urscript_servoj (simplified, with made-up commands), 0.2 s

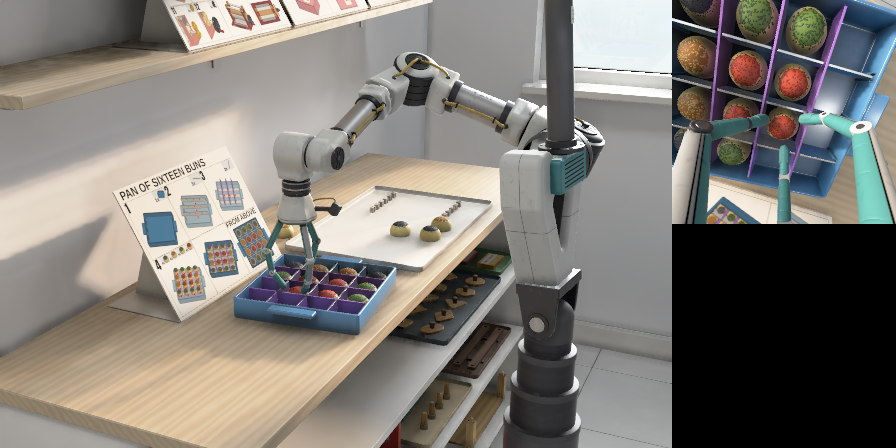R joints 117 -8 -106 93 112 -71 4, 481 224 51, 0 0 -100, 2 100 0, 48, tips 0 -30 199, 26 15 199, -26 16 200. Torso joints 286. Base. Camera -609 1709 821, 53 -79 -33, -83 -55 0
servoj([2.0431, -0.1325, -1.8540, 1.6162, 1.9511, -1.2436, 0.0768])
rq_move(185)
set_thumb([0.000, -0.030, 0.199])
set_index([0.026, 0.015, 0.199])
set_middle([-0.026, 0.016, 0.200])
set_torso([0.286])
set_base([0.000, 0.000, 0.0000])

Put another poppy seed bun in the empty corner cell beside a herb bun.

servoj([2.0509, -0.1288, -1.8509, 1.6179, 1.9585, -1.2469, 0.0737])
rq_move(178)
set_thumb([0.000, -0.034, 0.199])
set_index([0.030, 0.017, 0.199])
set_middle([-0.030, 0.017, 0.199])
